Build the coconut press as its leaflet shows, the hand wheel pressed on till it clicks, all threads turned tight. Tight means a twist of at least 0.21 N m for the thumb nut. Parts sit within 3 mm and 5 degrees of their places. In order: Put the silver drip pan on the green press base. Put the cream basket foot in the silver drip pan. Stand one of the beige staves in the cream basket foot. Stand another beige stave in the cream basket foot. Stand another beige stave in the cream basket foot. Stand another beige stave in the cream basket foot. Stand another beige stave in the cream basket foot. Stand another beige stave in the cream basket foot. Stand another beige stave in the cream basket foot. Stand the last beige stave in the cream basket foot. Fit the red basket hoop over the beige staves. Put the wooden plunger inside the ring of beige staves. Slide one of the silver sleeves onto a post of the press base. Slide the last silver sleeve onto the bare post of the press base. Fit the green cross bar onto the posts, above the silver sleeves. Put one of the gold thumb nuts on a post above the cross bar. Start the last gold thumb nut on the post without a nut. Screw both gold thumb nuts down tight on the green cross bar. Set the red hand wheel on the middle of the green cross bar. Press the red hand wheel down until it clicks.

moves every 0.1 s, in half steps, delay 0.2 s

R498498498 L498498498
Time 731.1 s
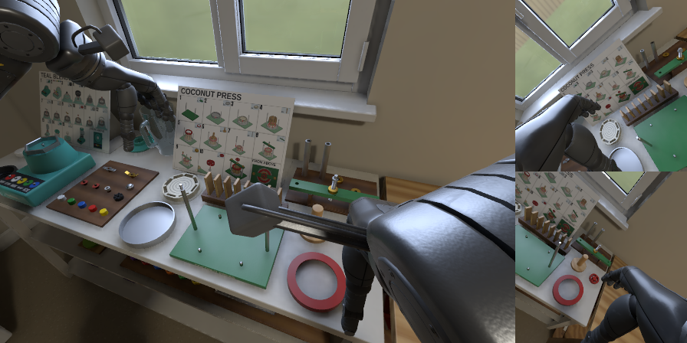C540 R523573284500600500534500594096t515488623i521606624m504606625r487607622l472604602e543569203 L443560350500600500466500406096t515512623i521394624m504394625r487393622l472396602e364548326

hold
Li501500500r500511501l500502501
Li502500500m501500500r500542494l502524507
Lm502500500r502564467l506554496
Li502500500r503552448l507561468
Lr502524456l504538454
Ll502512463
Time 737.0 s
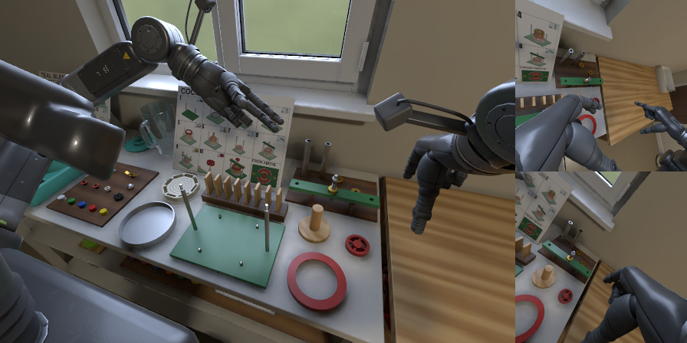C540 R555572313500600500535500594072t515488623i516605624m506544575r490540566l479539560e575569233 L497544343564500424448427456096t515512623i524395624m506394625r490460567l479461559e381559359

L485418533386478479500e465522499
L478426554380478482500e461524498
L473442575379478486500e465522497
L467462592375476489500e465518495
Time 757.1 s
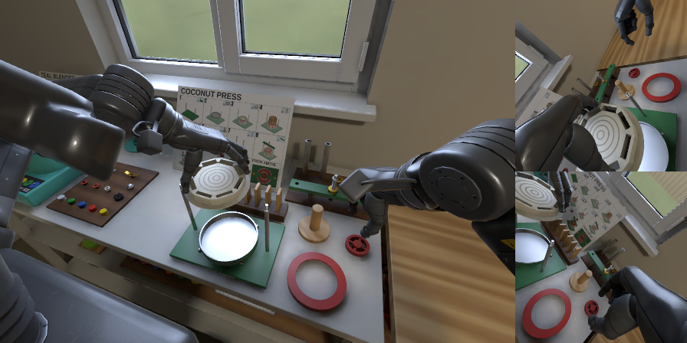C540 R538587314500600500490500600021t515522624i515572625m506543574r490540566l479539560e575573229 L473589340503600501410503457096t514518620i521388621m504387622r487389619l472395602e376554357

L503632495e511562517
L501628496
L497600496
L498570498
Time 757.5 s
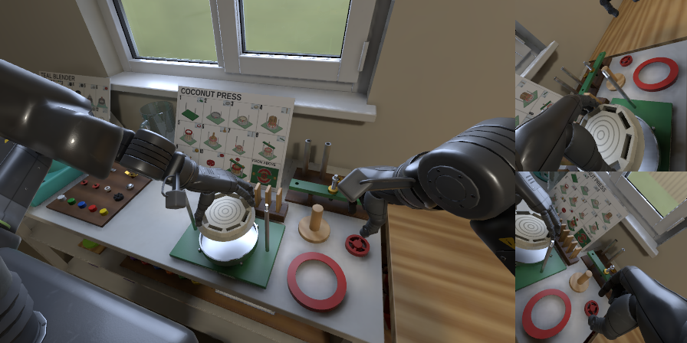C540 R538587314500600500490500600021t515522624i515572625m506543574r490540566l479539560e575573229 L475616339502600501410503456096t515518620i521388621m504388623r487390620l472395602e378567360

L498532500
L498510498
Li500507502r501507502
hold
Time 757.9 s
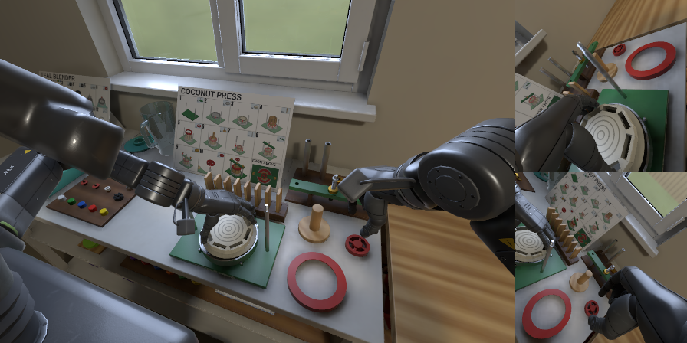C540 R538587314500600500490500600021t515522624i515572625m506543574r490540566l479539560e575573229 L475626339503600501410503456096t515519620i521388621m504388623r487390620l472395602e379574361

L496496501500500498500
L494498501493502495500
L492500501489502492500
L492504501491502493500
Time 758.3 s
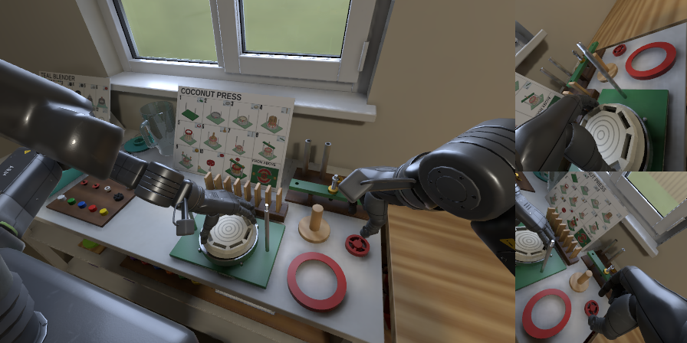C540 R538587314500600500490500600021t515522624i515572625m506543574r490540566l479539560e575573229 L474626339504600499410503457096t515519620i521388620m504388623r487390620l472395602e377575361

L496506501
L498508498
L500508498
L498508498
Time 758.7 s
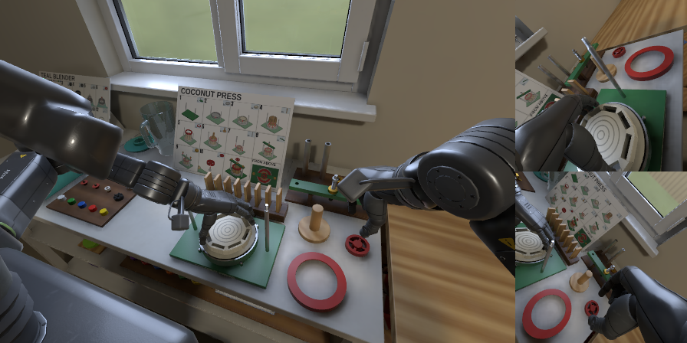C540 R538587314500600500490500600021t515522624i515572625m506543574r490540566l479539560e575573229 L474628339507600495410504457096t515519620i521388620m504388623r487390620l472395602e374577361

L498508498
L498510498
L498506500
L498496500
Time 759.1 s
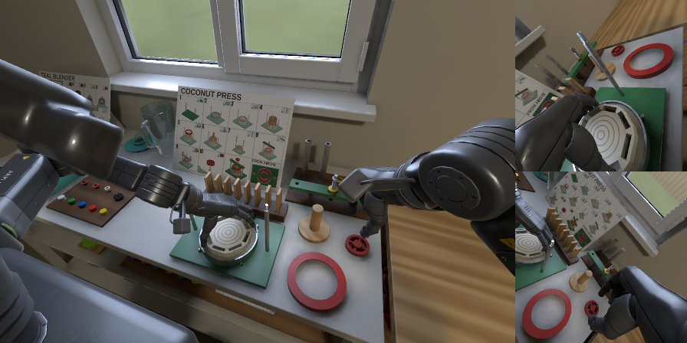C540 R538587314500600500490500600021t515522624i515572625m506543574r490540566l479539560e575573229 L474630339507600495410504458096t515519620i521388620m504388623r487390620l472395602e374579361

hold
L498496498
hold
hold
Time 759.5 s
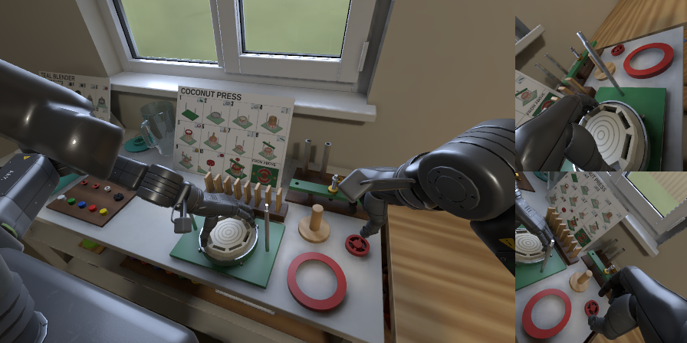C540 R538587314500600500490500600021t515522624i515572625m506543574r490540566l479539560e575573229 L474630339506600495410504457096t515519620i521388621m504388623r487390620l472395602e375579361

hold
Lt499494502i500503502m500504501r501503501
L498496500t501500500i500500501m500500501r500500501
Lt500501499i500499499m500499499r500499499l500499499
L498494500t500502499i500499499m500499499r500499499l500498499
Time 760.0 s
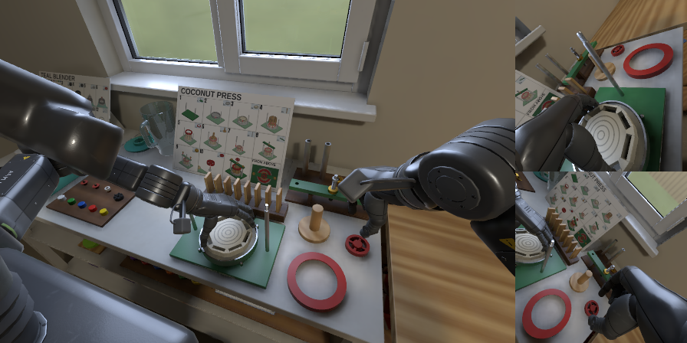C540 R538587314500600500490500600021t515522624i515572625m506543574r490540566l479539560e575573229 L474630339507600495410504458096t515519620i521387621m504388623r487390620l472395602e374579361

Lt499502499i500498498m500498498r500498498l500497498
L498494498t500505497i500493495m500494495r500492495l500491493
L498484498t501505496i500495496m500494495r500492495l500492493
L498470498t500503497i500497498m500496497
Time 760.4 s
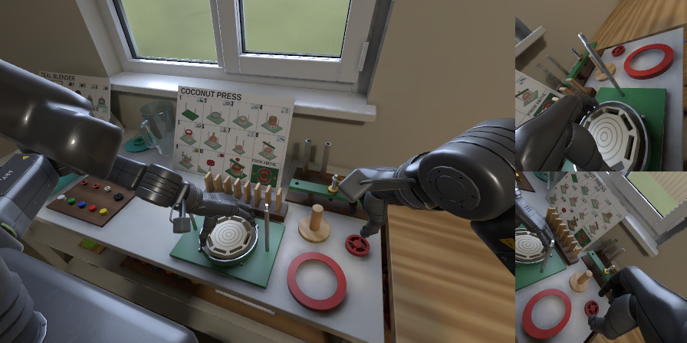C540 R538587314500600500490500600021t515522624i515572625m506543574r490540566l479539560e575573229 L474629339507600495410504457096t515522619i521386619m504386621r487388618l472393601e374578361

L498462498l499494495
L498464498l500496497
L498478498
Ll500498498
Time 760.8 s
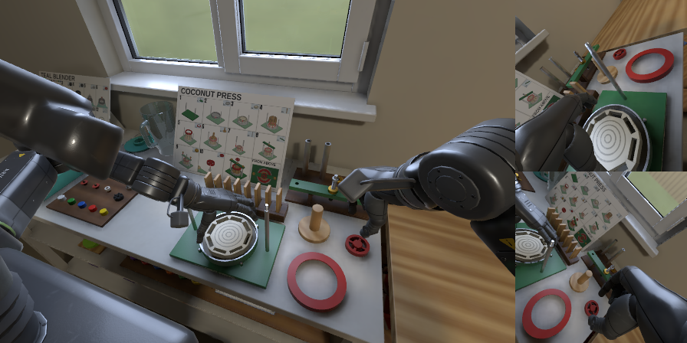C540 R538587314500600500490500600021t515522624i515572625m506543574r490540566l479539560e575573229 L474624339507600495410504457096t515525615i521381616m504381617r487381614l472386595e374575360

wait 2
Li499500500m500501500
Lt500497503i498503503m500517503r500508503l500502501
Lt501493505i496508505m500553493r500543502l500518511
Lt501489506i495512506m501568471r502573478l504558508
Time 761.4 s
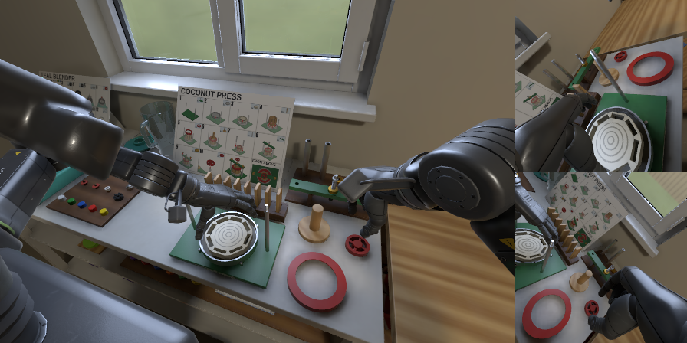C540 R538587314500600500490500600021t515522624i515572625m506543574r490540566l479539560e575573229 L474622339507600495410504457096t515525616i520382617m504385618r487382615l472384593e374574360

Lt503490505i496510505m502554457r503566453l507573481
Lt500493504m502524469r503535456l506555457
Lt499497502m501506486l503521460
Lm501502493l501502483
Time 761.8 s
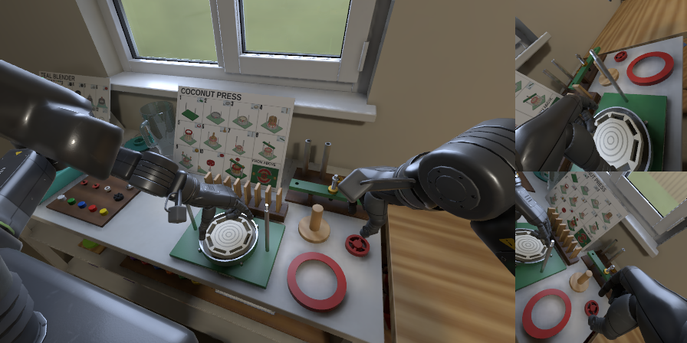C540 R538587314500600500490500600021t515522624i515572625m506543574r490540566l479539560e575573229 L474622339507600495410504457074t517513622i515393623m506455581r490459576l478459580e374574360

Lm500501495r500500494l501500495
Lr500500498
Lr500500498l500499497
Lr500500498l500500499
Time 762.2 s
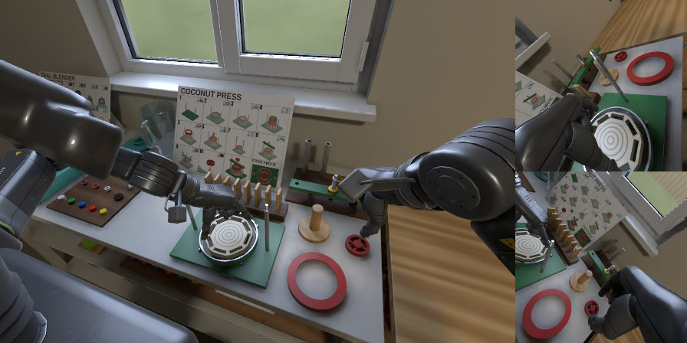C540 R538587314500600500490500600021t515522624i515572625m506543574r490540566l479539560e575573229 L474622339507600495410504457072t516513623i515394624m506457575r490460568l479462562e374574360

Lr500500498l500500499
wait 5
L496494501t500497501i500504501
L497478505500496500500t500492502i500511502
L496460515500490500500t500487501i500516501
L495450537502478502500t500487501i500514501
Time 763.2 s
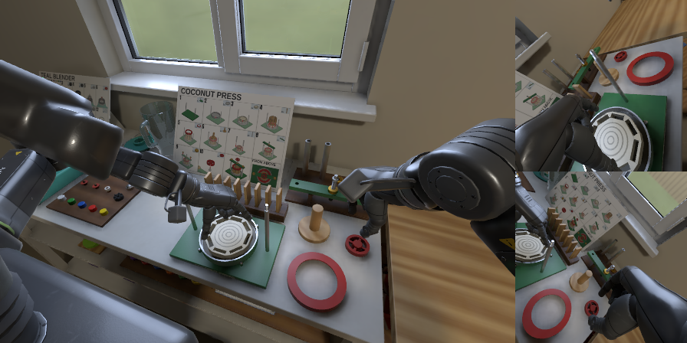C540 R538587314500600500490500600021t515522624i515572625m506543574r490540566l479539560e575573229 L474621339507600495410504457069t515511623i515397624m506457574r490460566l479461560e374573360

L493450560503466504500i500512500e501460496
L491458576503456504500i500511500e505462495
L488470585503450506500i499504500
L489480587501448506500t499498498i499505500
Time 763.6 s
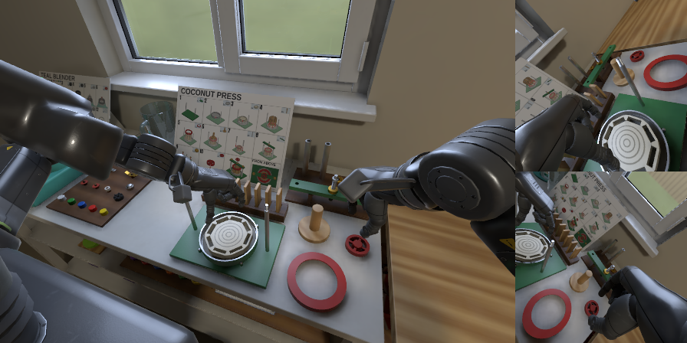C540 R538587314500600500490500600021t515522624i515572625m506543574r490540566l479539560e575573229 L473612348506600498419503441045t516496627i515415626m506457574r490460566l479461560e374566359

L489488587501450506500t500493499i500503500
L489494587503450506500t499490500
L490504580503454504500t500499500i501503500e527492502
L492518556501466504500t500495500i501508499m500500498r500499498l500499499
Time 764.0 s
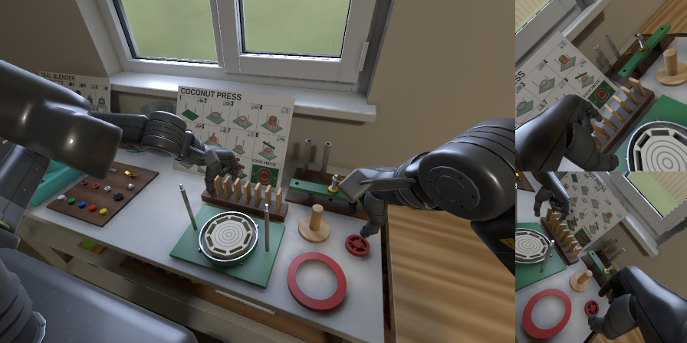C540 R538587314500600500490500600021t515522624i515572625m506543574r490540566l479539560e575573229 L471608367502600499446501416038t515492624i515421626m506457574r490460566l479461560e378563360

L495528531500482502500t500497500i500499500m500499500r500499500l500499500
L498520510502492500500
L498506502502498500500t500498500m500500501
hold
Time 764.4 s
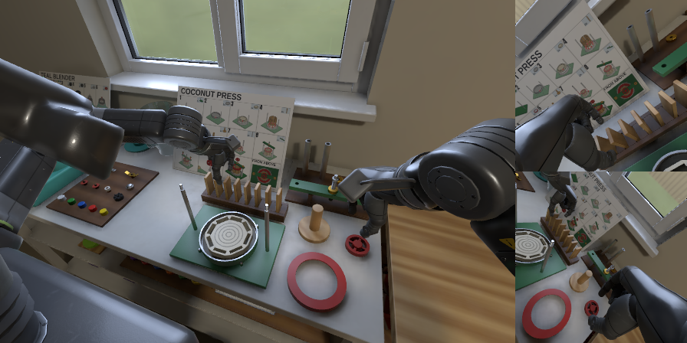C540 R538587314500600500490500600021t515522624i515572625m506543574r490540566l479539560e575573229 L470613378500600500465500406031t515486625i516424625m506456574r490460566l478461559e381565360

hold
L498506498t500497500i500503500
L498514498t500495500i500505500
L498518498t500495500i500505500
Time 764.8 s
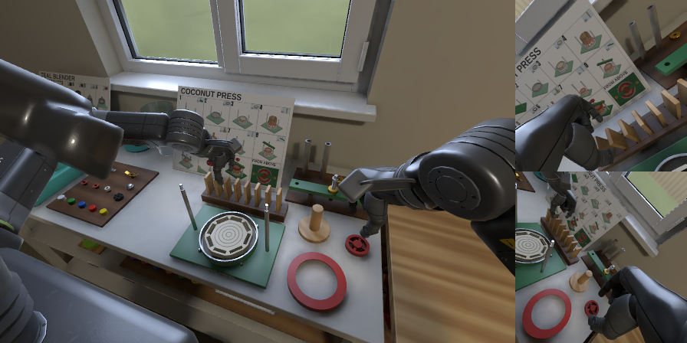C540 R538587314500600500490500600021t515522624i515572625m506543574r490540566l479539560e575573229 L470614378500600500465500406031t515485625i515422626m506456574r490459566l478460560e381565360

L498518498t500495500i500505500
L498510498t500495500i500505500
L498502498t500496500i500505500
Lt500495500i500506500
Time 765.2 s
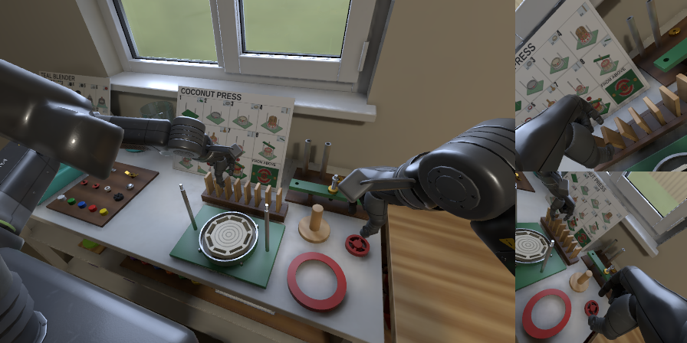C540 R538587314500600500490500600021t515522624i515572625m506543574r490540566l479539560e575573229 L470617378500600500465500406021t515479625i515428626m506457574r490459566l478460560e381567361

Lt500495500i500506500
Lt500498500i500503500
Lt500495498i500506498m500500499r500500499
Lt501489497i501511497m500500497r500500497l501500498
L498494498t501484496i502514496
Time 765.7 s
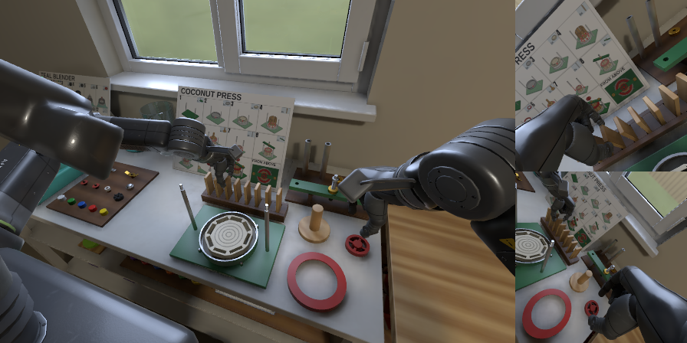C540 R538587314500600500490500600021t515522624i515572625m506543574r490540566l479539560e575573229 L470617378500600500465500406016t515476624i515433625m506457574r490459566l478460560e381567361

L498476498m500500497r500500497l501500497
L498448498i502514496m500500497r500500497
L497412496500502500500m500500497l501500498e501458492
L499390492498506500500m500500497r500500497l500500498e500446488
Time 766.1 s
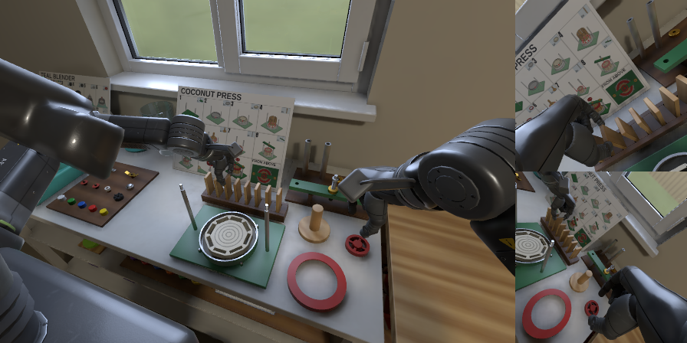C540 R538587314500600500490500600021t515522624i515572625m506543574r490540566l479539560e575573229 L470612378500600500465500406015t515475624i516433625m506456570r490460563l479460557e381565360

L499388480498518500500e496450486
L501410465496530501500m500500497r500500497l500500498e488462488
L499454452496544503500
L499494441496554503500m500500497r500499497l500499498
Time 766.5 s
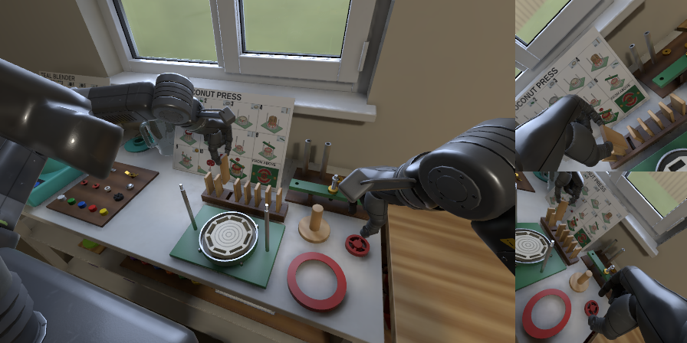C540 R538587314500600500490500600021t515522624i515572625m506543574r490540566l479539560e575573229 L470591374499600499454499411015t515475624i516433625m506456567r490460560l479460554e380555358

L502518433494560503500
L503522429494562503500
L501522429497562505500m500499498r500499499l500499498
L501522429497562505500
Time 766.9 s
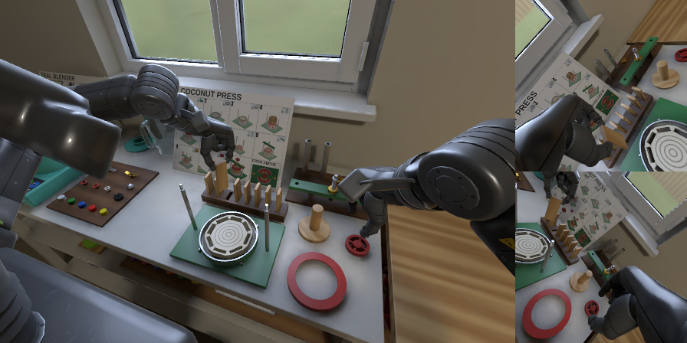C540 R538587314500600500490500600021t515522624i515572625m506543574r490540566l479539560e575573229 L471593360496600497422495438015t515475624i516433625m506456564r490459557l478459552e376558358

L503524429497562507500e505522507
L503524429497562507500r499499499e513516506
L501524427497564507500
L501522429499562506500
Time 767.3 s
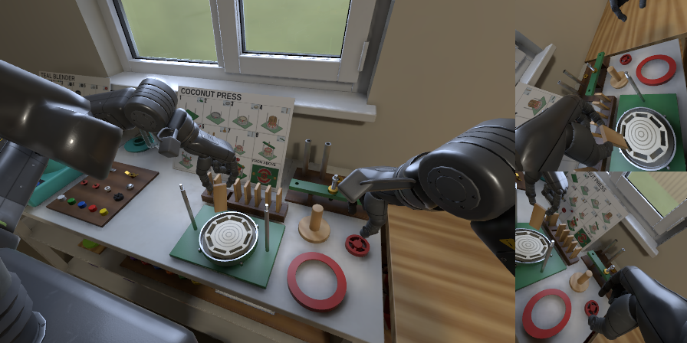C540 R538587314500600500490500600021t515522624i515572625m506543574r490540566l479539560e575574229 L472599344489599499402489484015t515475624i515433625m506455562r490458556l478458551e377563359

L501524429499562506500
L502526435499556506500
L499530452501542504500
L498530470500526502500
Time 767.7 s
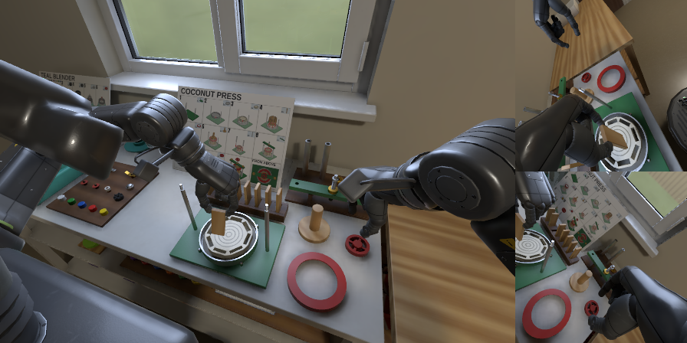C540 R538587314500600500490500600021t515522624i515572625m506543574r490540566l479539560e575573229 L472604331486599503404485523015t515475624i515433625m506455562r490458556l478458551e384568361

L498518486
hold
hold
L498500500
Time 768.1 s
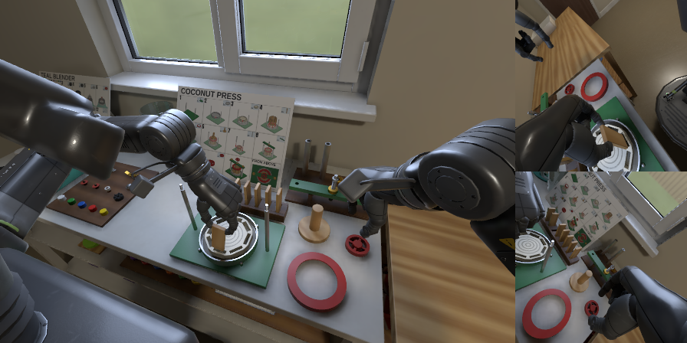C540 R538587314500600500490500600021t515522624i515572625m506543574r490540566l479539560e575573229 L472608327485599505407484534015t515475624i515433625m506455562r490458556l478458551e386571362

L498502500500500498500
L498502500499498496500
L498504500
L500506498
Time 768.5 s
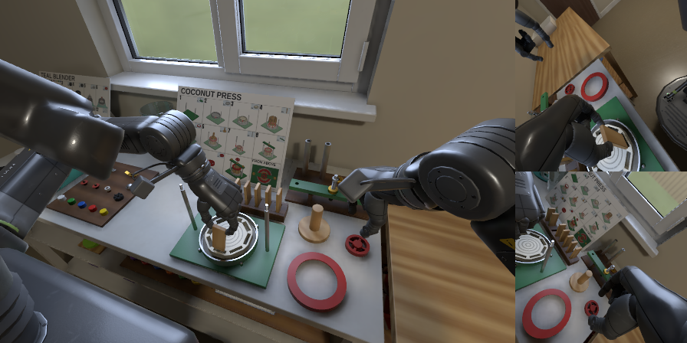C540 R538587314500600500490500600021t515522624i515572625m506543574r490540566l479539560e575573229 L472609327486599505407485533015t515475624i515433625m506455562r490458556l478458551e385571362

L501506496
L501502492500500498500
L495502495499500494500
L490502500497500490500
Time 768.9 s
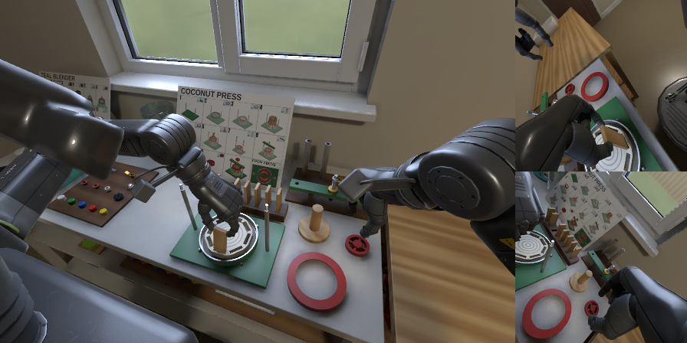C540 R538587314500600500490500600021t515522624i515572625m506543574r490540566l479539560e575573229 L473610327487599505407486533015t515475624i515433625m506455562r490458556l478458551e386572362

L488504502496500488500
L488506504497500490500
L490508503497500492500
L490508503497500492500
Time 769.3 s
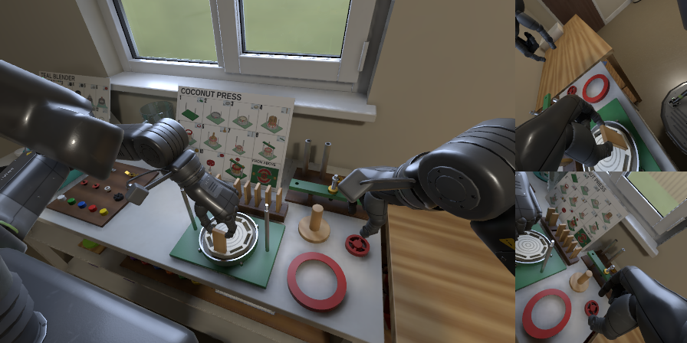C540 R538587314500600500490500600021t515522624i515572625m506543574r490540566l479539560e575573229 L471611327494600502406493533015t515475624i515433625m506455562r490458556l478458551e380576361

L490506503497500492500
L490506501497500492500
L490508501499500492500e477510495
L492506501499500494500e483504496
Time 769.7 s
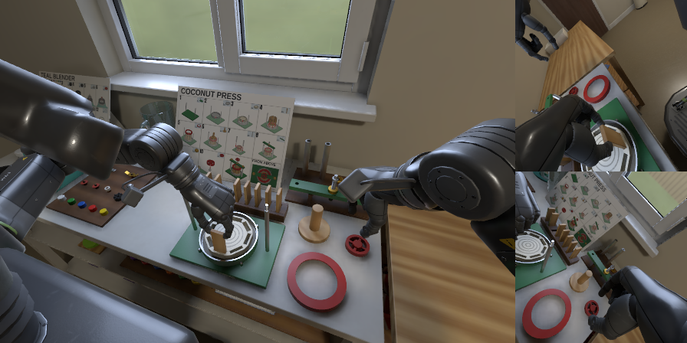C540 R538587314500600500490500600021t515522624i515572625m506543574r490540566l479539560e575573229 L470613328499600500406499533015t515475624i515433625m506455562r490458556l478458551e376580361

hold
hold
hold
L498498500t501491498i501508498
Lt500498500i500501500
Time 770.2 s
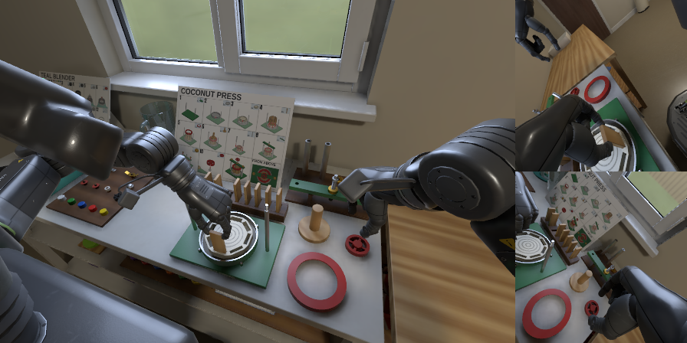C540 R538587314500600500490500600021t515522624i515572625m506543574r490540566l479539560e575573229 L469614328501600500406501533016t515475624i515433625m506455562r490458556l478458551e373580360

L498496498t500501500i500499500
L498494498t500502500i500499500
L500476500t500502500i500498500
L501458508500496500500t500502500i500498500
L508454529504478499500t500507500i500493500m500501503r500501502l500501502
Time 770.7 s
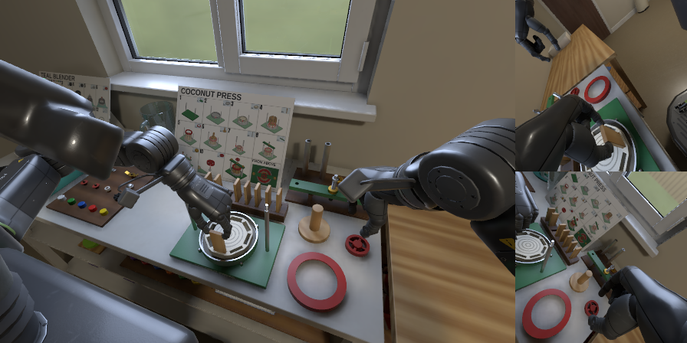C540 R538587314500600500490500600021t515522624i515572625m506543574r490540566l479539560e575573229 L469612328501600500406501533019t515477624i515431625m506455562r490458556l478458551e374579360

L514464553506460499500t500507500i500492500m500501506r500501504l500501503
L521476572506448499500m500500507r501503505l501502506
L522490582508444499500m500500506r500501506l501500504
L518498580508442501500m500500506l500500502
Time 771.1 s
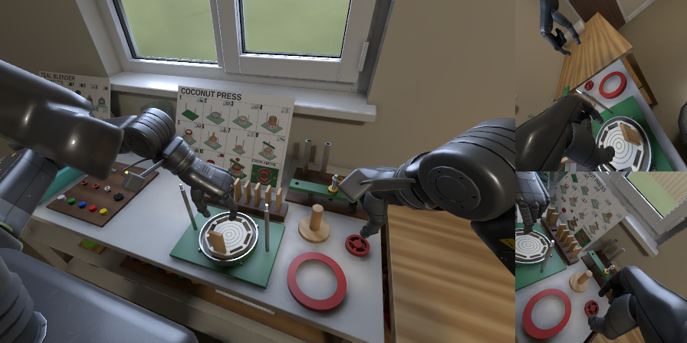C540 R538587314500600500490500600021t515522624i515572625m506543574r490540566l479539560e575573229 L473605338501600503400501509029t515484624i515423626m506456568r490459559l478460554e374573360

L512500581508438501500r500499503l500500502e514474500
L500502579510436502500r500500502
L487502577511438504500m500500501r500500502
L473502573509438505500r500500502l501500501
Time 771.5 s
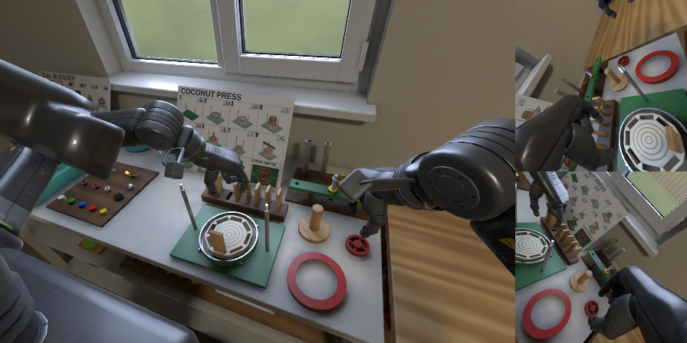C540 R538587314500600500490500600021t515522624i515572625m506543574r490540566l479539560e575573229 L475605358496600509408500460030t515485624i515422626m506456574r490460564l478460558e377568360

L460502571507438505500l501500501
L447502567507440505500
L441504564507440507500l500501501e493486497
L438512560505442507500e495488497
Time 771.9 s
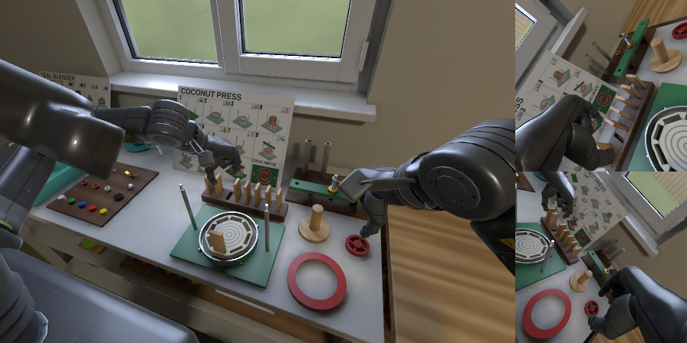C540 R538587314500600500490500600021t515522624i515572625m506543574r490540566l479539560e575573229 L468606371490599510430500428030t515485624i515422626m506456574r490460566l479460559e377566360

L443520553505446507500
L457530539503460506500
L475536522501478504500
L487524508500492502500
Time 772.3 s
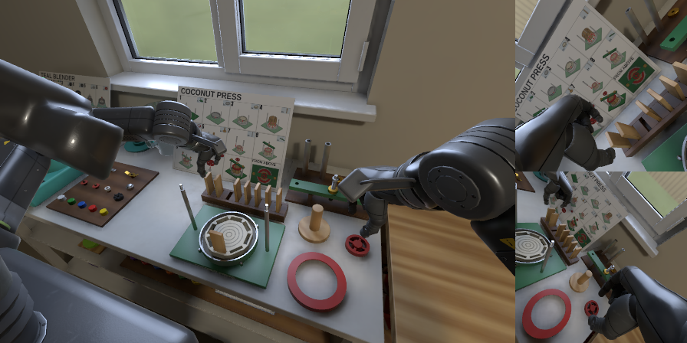C540 R538587314500600500490500600021t515522624i515572625m506543574r490540566l479539560e575573229 L457610382482598507461500408030t515485624i515422626m506456574r490460566l478461559e376566360

L494508501
hold
hold
L498512498502500502500t501497500i500503500
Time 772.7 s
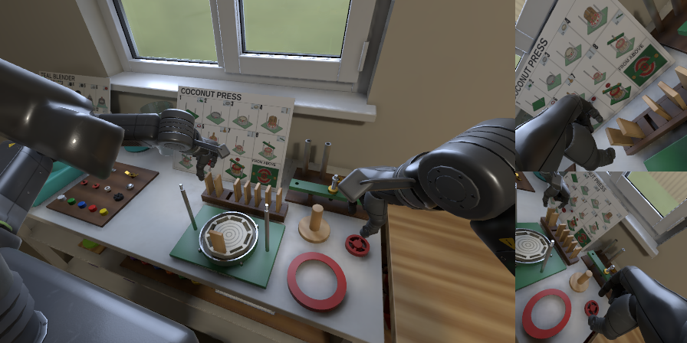C540 R538587314500600500490500600021t515522624i515572625m506543574r490540566l479539560e575573229 L455614383481598507465500406030t515485624i515422626m506456574r490460566l478461559e376567360

L498526498502498502500t501495500i500505500
L498520498t500495500i500505500
L498506498t500495500i500505500
Lt500496500i500505500
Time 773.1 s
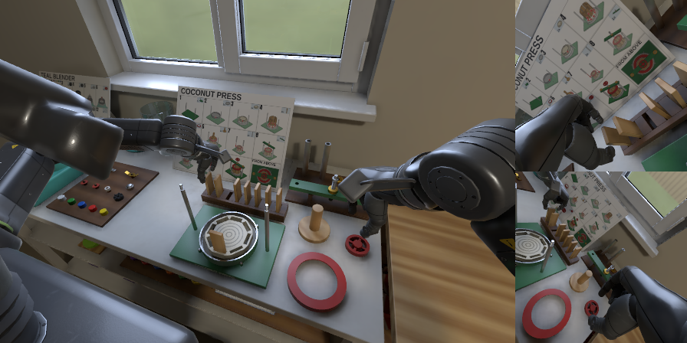C540 R538587314500600500490500600021t515522624i515572625m506543574r490540566l479539560e575573229 L455617383480598507466500406024t515481625i515426626m506457574r490460566l478461559e376569360

Lt500496500i500505500
Lt500496500i500505500
Lt500495500i500505500
Lt500499500i500502500
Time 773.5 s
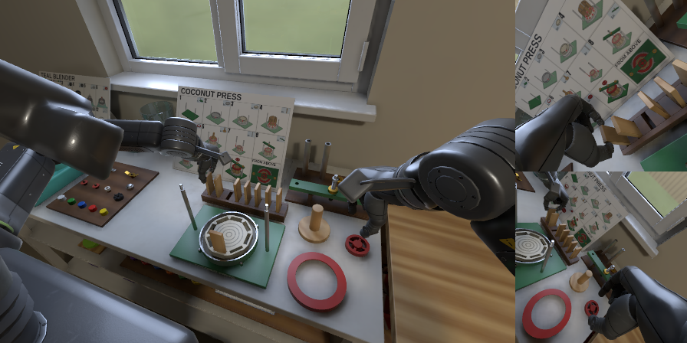C540 R538587314500600500490500600021t515522624i515572625m506543574r490540566l479539560e575573229 L455617383480598508466500406017t515476625i515432626m506457574r490460566l478461559e376569360

Lt500494498i500507498m500500499r500500499
Lt501488497i502512496m500500497r500500497l501500497
L498494498t501485496i502514496
L498474498m500500497r500500497
L498448498t501485496m500500497r500500497l501499497
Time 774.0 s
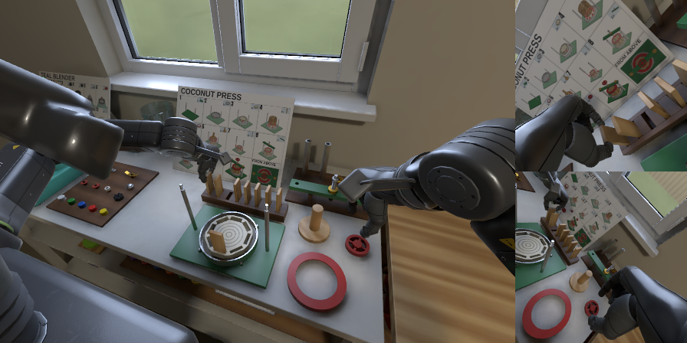C540 R538587314500600500490500600021t515522624i515572625m506543574r490540566l479539560e575573229 L455617383480598507466500406015t515476624i516434625m506456572r490460564l479461557e376569360

L498412498i501514496m500500497e501452492
L499388494t501486497m500500497r500500497
L500382488m500500497r500500497l500500498
L501400478502500500500
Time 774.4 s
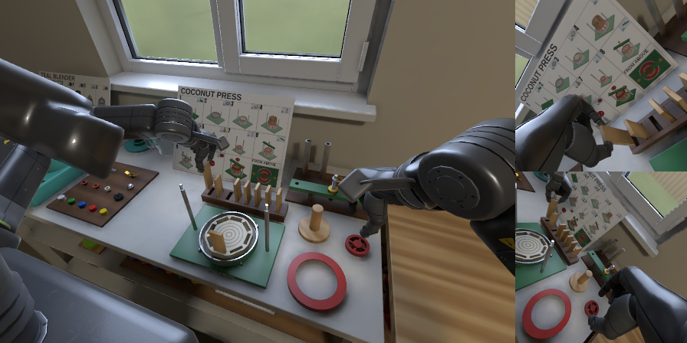C540 R538587314500600500490500600021t515522624i515572625m506543574r490540566l479539560e575573229 L455601383480598508466501406015t515475624i515433625m507456568r490460561l479460554e377560359

L502438461504500497500m500500497r500499497l500500498
L505472439506500497500e509472493
L510492407510500497500e518450483
L515496384512498496500m500499498r499499499l500499499e528422471
